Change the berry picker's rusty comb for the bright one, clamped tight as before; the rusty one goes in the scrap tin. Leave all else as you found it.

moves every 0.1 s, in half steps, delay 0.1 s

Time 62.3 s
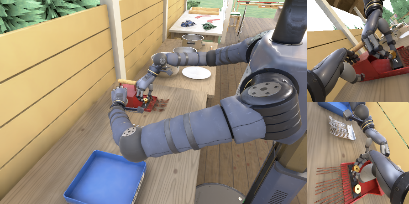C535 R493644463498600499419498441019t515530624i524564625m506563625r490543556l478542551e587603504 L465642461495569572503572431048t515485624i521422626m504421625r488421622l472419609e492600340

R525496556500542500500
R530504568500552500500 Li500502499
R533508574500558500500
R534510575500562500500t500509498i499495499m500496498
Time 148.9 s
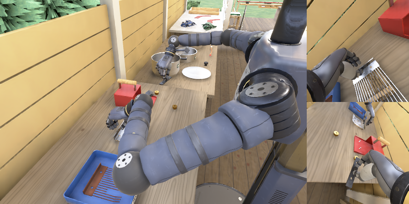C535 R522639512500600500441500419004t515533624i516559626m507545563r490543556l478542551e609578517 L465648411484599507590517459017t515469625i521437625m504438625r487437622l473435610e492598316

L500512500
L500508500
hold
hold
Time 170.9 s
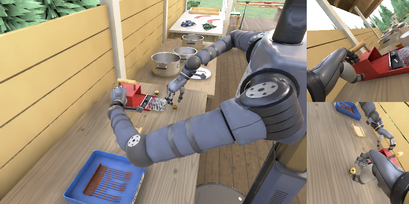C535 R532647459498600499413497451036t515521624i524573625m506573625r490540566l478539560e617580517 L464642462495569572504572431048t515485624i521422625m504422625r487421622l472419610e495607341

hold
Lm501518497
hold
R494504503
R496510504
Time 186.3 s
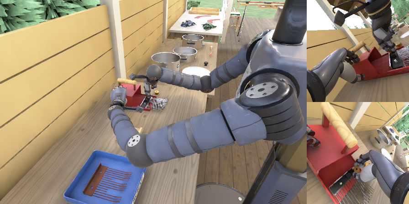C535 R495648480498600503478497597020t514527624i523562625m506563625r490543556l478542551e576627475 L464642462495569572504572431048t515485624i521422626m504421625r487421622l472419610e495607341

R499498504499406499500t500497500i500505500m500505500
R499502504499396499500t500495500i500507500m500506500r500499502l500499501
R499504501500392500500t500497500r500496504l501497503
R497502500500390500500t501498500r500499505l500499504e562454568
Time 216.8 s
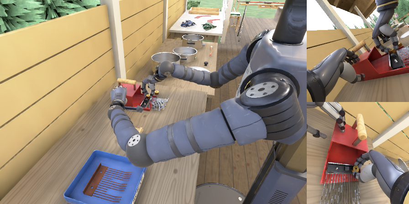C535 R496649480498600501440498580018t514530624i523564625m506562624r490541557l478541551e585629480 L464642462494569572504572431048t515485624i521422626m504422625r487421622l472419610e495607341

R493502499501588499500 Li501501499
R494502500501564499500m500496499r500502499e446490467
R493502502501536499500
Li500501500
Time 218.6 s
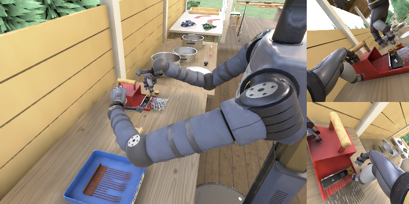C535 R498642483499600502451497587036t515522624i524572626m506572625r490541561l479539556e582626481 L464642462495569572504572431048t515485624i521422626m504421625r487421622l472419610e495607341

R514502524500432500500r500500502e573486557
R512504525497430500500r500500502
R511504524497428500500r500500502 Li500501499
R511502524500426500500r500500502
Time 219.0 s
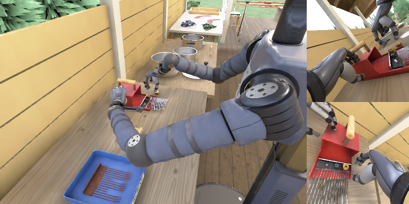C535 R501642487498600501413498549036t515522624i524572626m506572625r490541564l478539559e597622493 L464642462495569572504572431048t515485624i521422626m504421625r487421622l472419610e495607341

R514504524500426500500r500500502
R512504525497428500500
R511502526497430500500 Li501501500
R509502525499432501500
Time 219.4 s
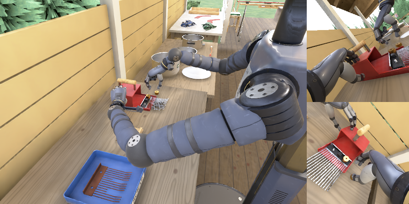C535 R505642492498600500400498496036t515522624i524572626m506572625r490541566l478539559e607613502 L464642462495569572504572431048t515485624i521422625m504422625r487421622l472419610e495607341

R509506522500438500500
R509508519499444499500
R506516517499458499500 Lm500519495
R503522511500474500500 Li499502500
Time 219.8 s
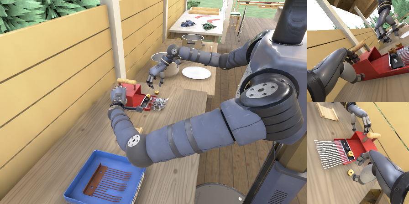C535 R508643496498600499410498457036t515522624i524572626m506572625r490541566l478539559e606609505 L464642462495569572504572431048t515485624i522422625m504422625r487421622l472419610e495607341

R500524506500486500500
R497520503
R497514503 Li500501500m501519496
R497508503499500499500
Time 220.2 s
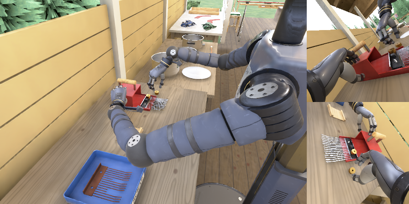C535 R508647496497600499413497451036t515522624i524572626m506572625r490541566l478539559e606610505 L464642462495569572504572431048t515485624i521422625m503422625r487421622l472419610e495607341

hold
hold
R496510502
R499516501
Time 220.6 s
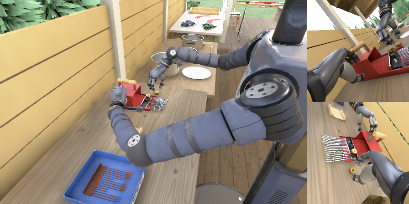C535 R508647496498600499413497451036t515522624i524572626m506572625r490541566l478539559e606610504 L464642462495569572504572431048t515485624i521422625m504422625r487421622l472419610e495607341

R499524501
R499528501
R499526501
R497518503
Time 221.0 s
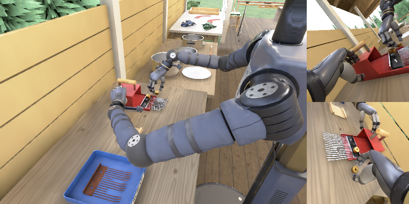C535 R509652496498600499413497451036t515522624i524572626m506572625r490541566l478539559e607612504 L464642462495569572504572431048t515485624i521422625m504422625r487421622l472419610e495607341

R496512502
hold
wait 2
Rt500504500i500494500m500495500
hold
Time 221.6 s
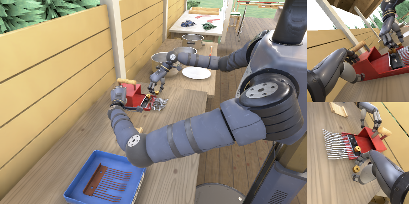C535 R509653496498600499413497451035t515522624i524572626m506572625r490541566l478539559e607612503 L464642462495569572504572431048t515485624i521422625m504422625r487421622l472419610e495607341

Rt500504500i500494500m500495500
Rt500504500i500495499m500495500
Ri500496500m500495500 Lm501519497
Rt500503500
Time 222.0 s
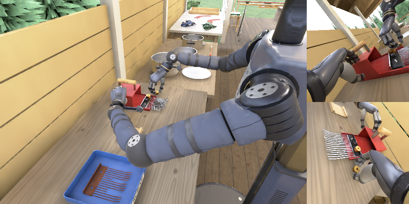C535 R509653496498600499413497451023t515527624i524564625m506566625r490541566l478539559e607612503 L464642462495569572504572431048t515485624i521422625m504422625r487421622l472419610e495607341

Rt500499500i499500500m500499500
R496504504t501504499i499498499m500498499 Li500501500m501519496
Rt501509498i499496498m500496498r500500497l501500498
Rt501510498
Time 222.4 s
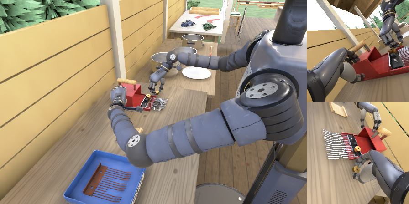C535 R509653496498600499413497451020t515528624i523562625m506564625r490541565l479539559e607612503 L464642462495569572504572431048t515485624i521422625m504421625r487421622l472419610e495607341

R496500502t501510498i500495499m500496499r500500497l501500497
R496496502t500507498i500496499r500500497
R497484503l500500498
R497470503r500500497l500500498
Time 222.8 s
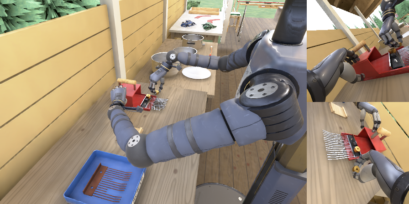C535 R509651496498600499413497451019t515528624i524562625m507563625r490540561l479540556e607612504 L464642462495569572504572431048t515485624i521422625m504421625r487421622l472419610e495607341

R493464496500492500500i499497499r500500497l500500498
R485466484500480500500
R478476468499466499500r500501498l500501498
R471488457499454499500
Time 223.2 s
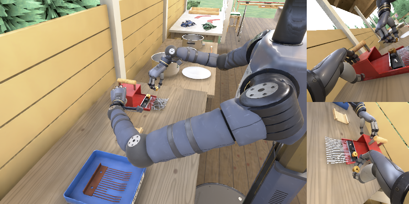C535 R506644492498600498421497439019t515528624i524562625m507563625r490540559l479540554e601610504 L464642462494569572504572431048t515485624i521422625m504421625r487421622l472419610e495607341

R465494449500444500500
R461498445500436500500r499501499l500501499
R461502442500432500500 Lm500520495
R461502442500432500500t501509498i499496499r500501498l500501499
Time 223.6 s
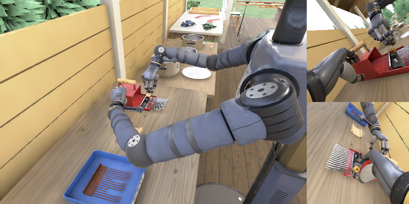C535 R499643479499600498458497409019t515528624i524562625m507563625r490542557l478541552e583609499 L464642462495569572504572431048t515485624i521422625m504421625r487421622l472419610e495607341

R462502443500436500500t501510498m499495498r500501499
R465504446501440499500i499495499r500501499l500500499
R470508456500450497500
R478512471499466499500
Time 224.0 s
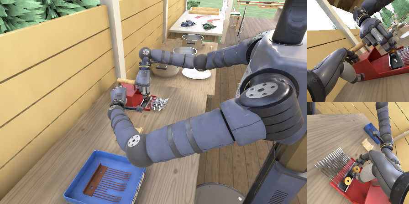C535 R493643467500600498502498400019t515529624i523562625m506563625r490543556l478542551e565604490 L464642462495569572504572431048t515485624i521422625m504422625r487421622l472419610e495607341

R487516485500482500500t500508498i500496499
R491516495500492500500t500506499m500497499
R494512500
R496508502500500500500i499497499
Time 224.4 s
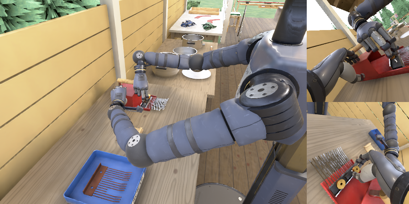C535 R491645464501600498511498401019t515528624i524562625m506563625r490543556l478542551e561604487 L464642462495569572504572431048t515485624i521422625m504422625r487421622l472419610e495607341

Rt500507498
hold
hold
Lm501519496
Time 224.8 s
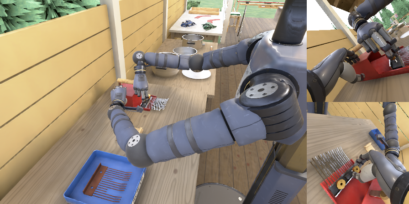C535 R491646464500600498511498401019t515529624i524562625m506563625r490543556l478542551e561604487 L464642462495569572504572431048t515485624i521422625m504422625r487421622l472419610e495607341

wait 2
R499504504
R500506503
R500510503
R499512504
R497514503
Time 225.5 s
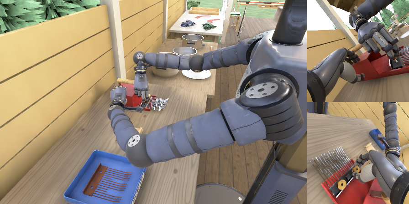C535 R492647464500600498511498401019t515529624i524562625m506563625r490543556l478542551e562605487 L464642462495569572504572431048t515485624i521422625m504422625r487421622l472419610e495607341

R497512503
R497508503
R497506503
hold
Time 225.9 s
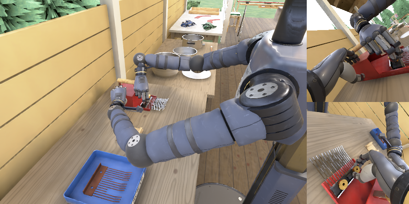C535 R492648464500600498511498401019t514529624i524562625m506563625r490543556l478542551e562605487 L464642462495569572504572431048t515485624i521422625m504421625r487421622l472419610e495607341

hold
R494504503
R492502503500508500500t501508498i499496499m501495498
R493502502500540500500t500509498
R494504503500572500500t500508498m500496498
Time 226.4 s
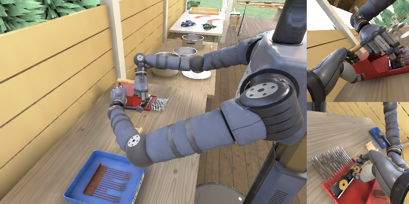C535 R492648464500600498498498400019t515529624i523562625m507563625r490543556l478542551e565607488 L464642462495569572504572431048t515485624i521422625m504421625r487421622l472419610e495607341

R494504503499592501500t500509498
R496504504499602501500m499495498 Lm501519495
R496502504500606500500t500510497i499495498
R496504502499604499500
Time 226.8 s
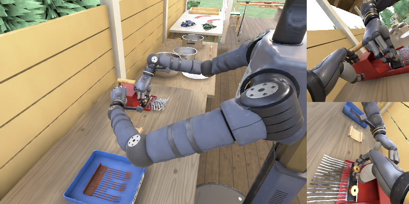C535 R491648464498600499430498428019t514529624i523563625m506563625r490543556l478542551e583616493 L464642462495569572504572431048t515485624i521422625m504421625r487421622l472419610e495607341

R496504502497602500500i499494498
R494504503500602500500 Li499501500m500519495
R494504503500604500500
R494504503500608500500
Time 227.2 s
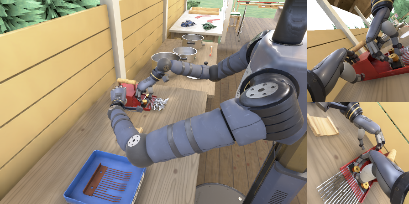C535 R491648464498600500400498497019t513529624i523562625m506563625r490543556l478542551e589623489 L464642462495569572504572431048t515485624i520422625m504421625r487421622l472419610e495607341

R494502503500608500500 Li500501500
R496502504501608499500
R496504504501610499500t502510498
R496502504501608499500 Lm501519496
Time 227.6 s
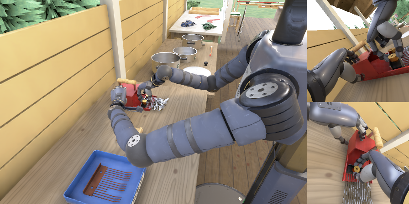C535 R491648464498600501430498572019t514529624i523562625m506563625r490543556l478542551e580631472 L464642462495569572504572431048t515485624i520422625m504421625r487421622l472419610e495607341

R497502503501588499500
R497502503501562499500 Li501501500
R497502503501534499500t502508498i499495499m500496499 Lm501520496
Rt502509498
